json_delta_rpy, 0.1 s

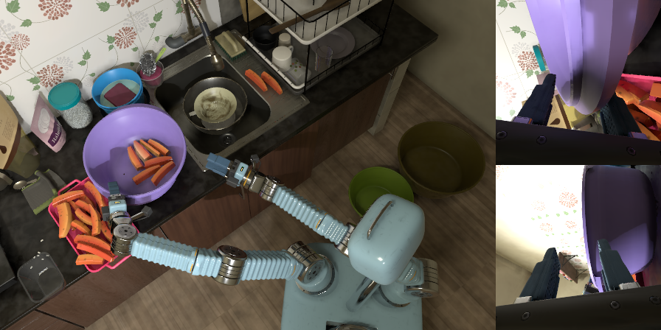R 285 552 118, 23 95 23, 5 23 -97, 50. L 127 849 119, 78 52 -35, -47 12 -87, 56. Camera -379 251 1370, 47 12 -88, 15 -99 -6

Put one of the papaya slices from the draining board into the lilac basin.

{"right": {"position": {"x": 5.5, "y": -13.3, "z": 0.1}, "rotation": {"roll": -1.0, "pitch": 0.5, "yaw": -1.0}}, "left": {"position": {"x": -13.3, "y": -5.9, "z": 4.5}, "rotation": {"roll": 0.5, "pitch": 0.5, "yaw": 0.0}}}
